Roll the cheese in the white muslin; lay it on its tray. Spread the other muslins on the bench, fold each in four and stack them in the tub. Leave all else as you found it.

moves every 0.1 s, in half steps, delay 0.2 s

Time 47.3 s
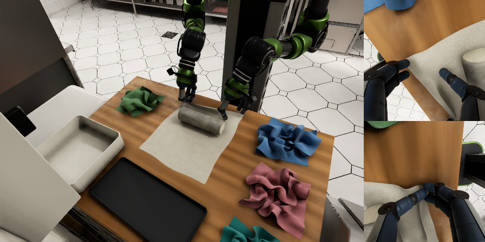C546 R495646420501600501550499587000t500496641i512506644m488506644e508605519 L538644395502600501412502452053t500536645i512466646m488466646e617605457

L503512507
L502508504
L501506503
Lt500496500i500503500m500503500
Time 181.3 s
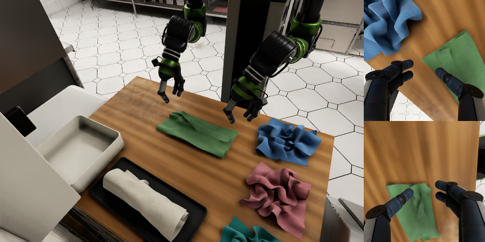C546 R481631409497600494560507579039t500471646i512528647m488528647e508607507 L540631376496600494405495468039t500529646i512472647m488472647e606607450

R479504448507492497500 L460504455505478496500
R474508436508490495500 L450506444506472494500
R473510428509490497500 L445510438507470493500
R473516428510490495500 L443518437507470493500
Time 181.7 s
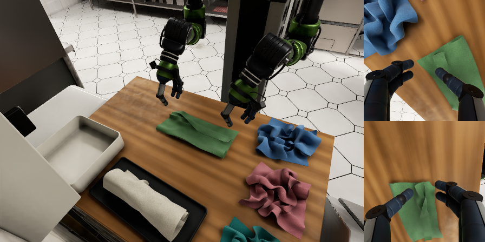C546 R479631405498600495559505581039t500471646i512527647m488528647e507607501 L536631372498600496408496461039t500529646i512473647m488472647e603607445

R474524429512492493500 L445526438508472491500
R476534437510494492500 L450534444508476491500
R481540445510494492500 L458540451507480493500
R485538457508496495500 L467538462506486494500
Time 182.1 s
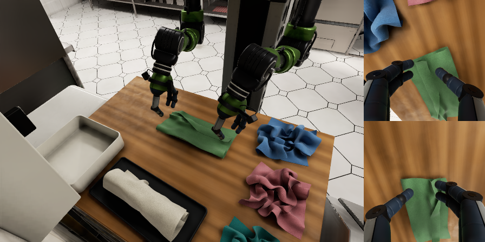C546 R475634393501600501554498584039t500471646i512527647m488528647e504606487 L528634362502600500415502447039t500529646i512473647m488472647e593606434

R489532469505498496500 L475532472505490496500
R495520482
R497510493501500498500
L498502499
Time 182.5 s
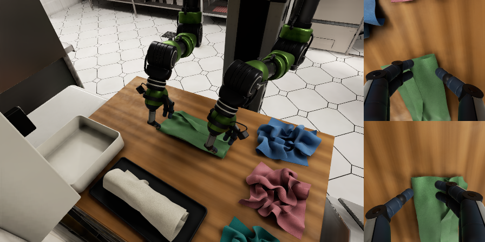C546 R473640386504600507552492585039t500471646i512527647m488528647e501604478 L522640355506600505421508440039t500529646i512473647m488472647e587604427

hold
hold
hold
R502500501 L499500502
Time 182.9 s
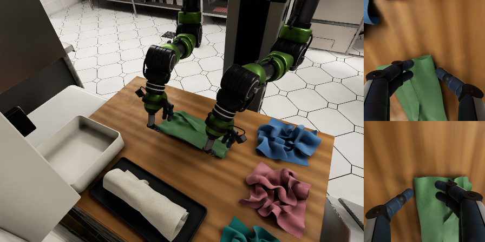C546 R472641385505600507552491585039t500471646i512527647m488528647e500604477 L521641354507600506421509439039t500529646i512473647m488472647e586603426

R502502501 L498502503
R503506502 L496506507
R503510502 L493508507
R505512503 L493512507
R503514502 L494514506
R503516502 L498516503
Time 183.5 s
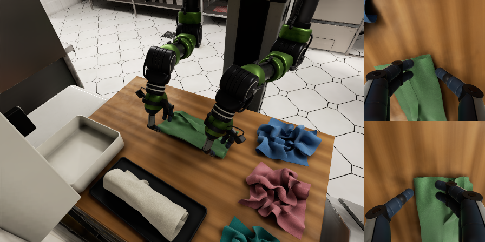C546 R472642384505600507552491585039t500471646i512527647m488528647e501604477 L520642355506600506421509439039t500529646i512473647m488472647e586603426

R502516501 L499516502
R502514501 L501514503
R502510501 L501510503
hold
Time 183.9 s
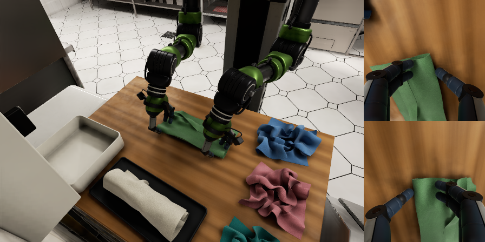C546 R473645385505600508552491585039t500471646i512527647m488528647e501604478 L519645355507600506421509439039t500529646i512473647m488472647e586603426

hold
hold
Rt500501500i500498500m500498500 Lt500498500i500502500m500502500
Rt500505499i500496499m500495499 Lt500492499i500506499m500506499
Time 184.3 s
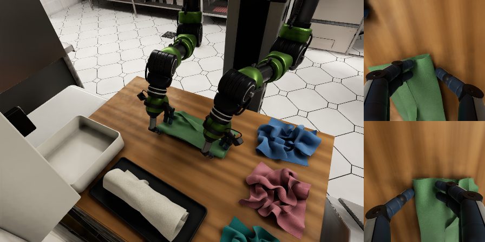C546 R473645384504600506552492585038t500472645i512527647m488528647e501604478 L519645355506600505421508439038t500528645i512473647m488472647e586603427

Rt500509498i500493498m500492498 Lt500487496i500510497m500510497
Rt500511497i500492498m500492498 Lt500487496i500510497m500510497
Rt500511497i500492498m500492498 Lt500491497i500508498m500508498
Rt500506499i500495499m500495499 Lt500497500i500503500m500504500
Rt500505499i500495499m500495499 Li500502501
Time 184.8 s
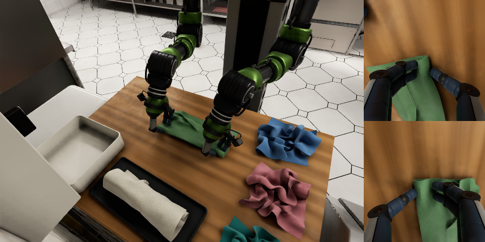C546 R473646384505600507552492585024t500480643i512521645m488521645e501604478 L519646355506600505421508439019t500517642i512482644m488481644e586604427

Rt500502500i500497500m500497500 Lt500501502i500500501m500500501
Rt500499501i500499501m500499501 Lt500502502i500499501m500499501
Rt500498502m500501501 Lt500502502i500499501m500499501
Rt500497502i500501501 Lt500503501m500499501
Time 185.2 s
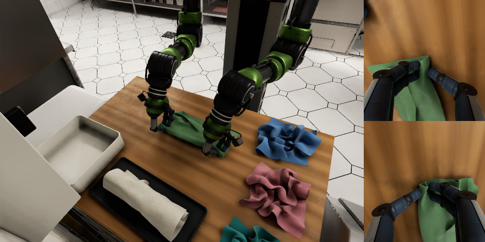C546 R473646384505600507552491585012t500486642i512515644m488515644e501604478 L519646355506600506421509439014t500515643i512485645m488484645e586604427

Rt500497502i500502501m500502501 Lt500503501i500499501m500499501
hold
Li500499501
Ri500501501
Lm500499501
R499504502499500502500t500496502 L502502501499500502500t500503501
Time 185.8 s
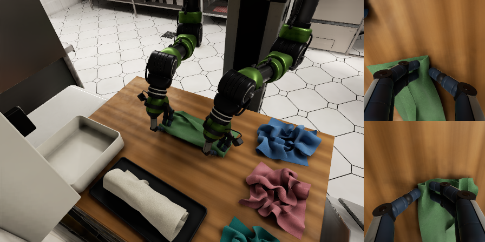C546 R473646384505600507552491585015t500485644i512517646m488517646e501604478 L519646355506600506421508439016t500517644i512484646m488483646e586604427

R501506503494500506500 L502504501494500506500
R501506503491500506500m500501501 L503506502i500499500m500499500
R502508504i500502501m500502501 L503506502494500506500i500498500m500498500
R502508504i500501501m500501501 L503508502t500501501m500499500
R502508504 L503506502i500498501
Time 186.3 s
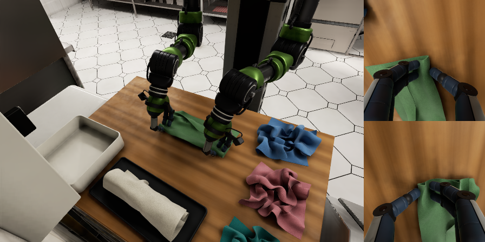C546 R473646385503600504552495585016t500484645i512517646m488517646e501604479 L519646355504600503421505439018t500518644i512484646m488483646e587604428

R501508506t500501500i500500501m500499500 L505506503500500500500i500499501m500500501
R503508507t500504499i500498500m500497499 Lt500496499i500503500m500504500
Rt500509497i500494498m500494498 L507508504t500490496i500508498m500508498
R503508507t500513495i500491497m500490497 Lt500483492i500513495m500513495
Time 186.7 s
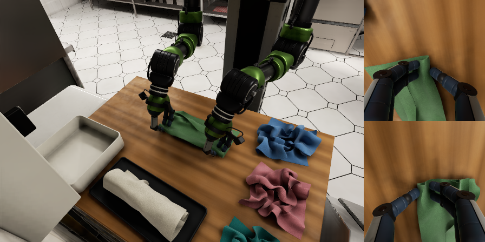C546 R473646385502600503552496585016t500483645i512516646m488517646e502605480 L519646355503600502421504439018t500518645i512484646m488483646e588604429

Rt500510496 L504506505t500485494i500512496m500512496
R502504504t500506498i500495499m500494499 Lt500491497i500507498
Rt500501500i500498500m500498500 Lt500495499i500504499m500505499
Rt500499501i500500501m500500501 Lt500497500i500503500m500504500
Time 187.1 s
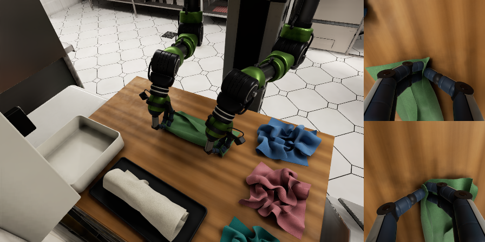C546 R473646385502600503552496585000t500493641i512510643m488510644e502605481 L520646356503600502421504439000t500508641i512492643m488491644e588604429

R501504503t500498502i500501502m500501501 Lt500499500i500501500m500502500
Rt500497502i500502502m500502501 Lt500501501i500500501m500501500
Rt500497502i500503502 Lt500502502i500499501m500500501
Rm500502501 Lt500503502i500498501m500498501
Rt500498501
Rt500498501m500502501 Lt500502501i500497501
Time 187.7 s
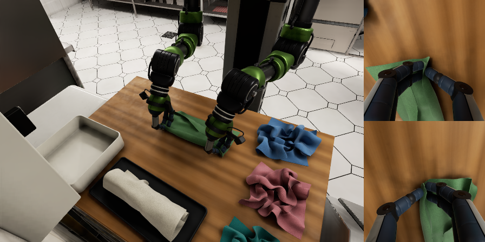C546 R473646385502600503552496585003t500490644i512510644m488511645e502605481 L520646356503600502421504439003t500511644i512491644m488491645e588604429

Li500497502
Rt500498501 Lt500499500i500499501m500499501
Ri500503502m500503502 Lt500498500i500500501m500500501
Rt500499501m500502501 L503506502t500494498i500503499m500503499
Rt500503499i500499500m500498500 L503506502501500498500t500490496i500506498m500507498
R502508504503500499500t500510496i500495498m500493498 Lt500485493i500510496m500511496
Rt500515493i500490496m500489496 Li500510496
Rt500520489i500485494m500485493 Lt500481490i500515494m500515494
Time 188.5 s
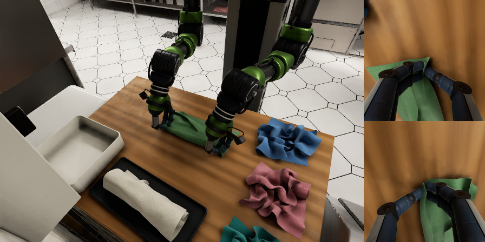C546 R473646385502600503552496585003t500490644i512509645m488510645e502605481 L520646356504600502421504439000t500509643i512492644m488492645e588604429

Rt500519489i500484493m500485493 L503506502t500480489i500516493m500515493
Lm500515493
Lt500479488
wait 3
R501500503497500501500 L503500502499500502500
R501492503495500504500 L503492502498500503500
R501482503492500505500 L503482502496500507500
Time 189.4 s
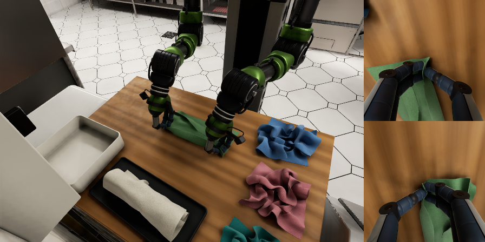C546 R474646386502600504552495585000t500495642i512507644m488507644e502605481 L520646356504600502421504439000t500509643i512492644m488493644e588604429

R501470506491500506500 L502470504493500507500i500517492
R503460507490502505500m500485493 L503460507492502509500m500515493
R505454510490502505500i500485493 L503454509491506506500
R507454512492504505500 L504454512492508505500
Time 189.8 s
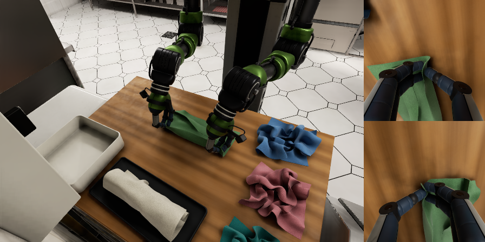C546 R473644386501600501552499585000t500495642i512507644m488507644e502605482 L520644356501600501421501439000t500509643i512492645m488494644e589605430

R507458512493506503500 L504458512493510503500
R507466512496506502500 L502466511496510502500
R505474510497506501500 L502474508497508501500
R505484508499504502500 L503484507
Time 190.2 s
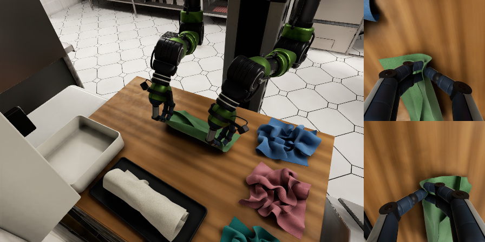C546 R474637387498600496554504584000t500495642i512507644m488507644e503606485 L521637357498600496419496442000t500509643i512492645m488494644e591605432

L501490506500504500500
hold
hold
hold
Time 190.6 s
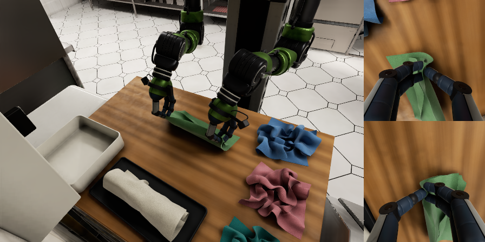C546 R475634388497600495556506583000t500495642i512507644m488507644e504606486 L521634358498600495417495445000t500509643i512492645m488494644e591605433

hold
hold
hold
hold
